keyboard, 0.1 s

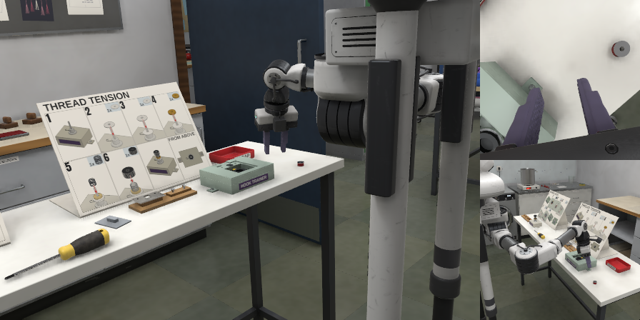R 79 337 1277, -5 96 28, 98 0 19, 37. Camera 1259, -2 28 96, 100 7 0

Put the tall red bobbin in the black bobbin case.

> d17 f6 w12 i3 e2
